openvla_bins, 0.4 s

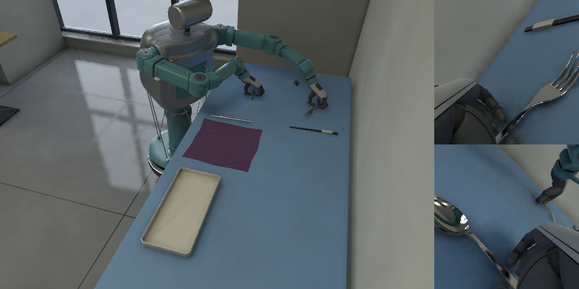R 202 -266 1933, 0 76 66, 97 16 -18, 14, tips 18 27 106, 17 68 107, 6 44 74. L 528 -196 1853, 0 76 65, -79 -40 47, 13, tips 17 -27 106, 18 -67 107, 6 -44 74. Base. Camera 1060, 0 -76 -66

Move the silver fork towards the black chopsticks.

128 126 126 128 128 128 21 128 131 128 128 125 128 128 128 128 128 126 126 128 128 128 19 129 124 128 129 132 128 128 128 128 128 128 128
